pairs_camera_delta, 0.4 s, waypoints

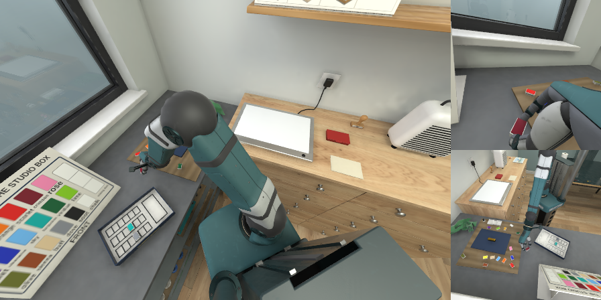R -403 92 732, -45 69 57, -46 -72 52, 15, tips 15 25 124, 15 66 126, 7 45 64. Base. Camera 710, 0 -59 -81

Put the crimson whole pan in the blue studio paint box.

position x=-4 y=+122 z=-85 rotation rx=-0.6 ry=-8.2 rz=-11.4 grip=-15 thumb thumb_x=+1 thumb_y=+7 thumb_z=-1 index index_x=+1 index_y=-7 index_z=-1 middle middle_x=+0 middle_y=+0 middle_z=+0
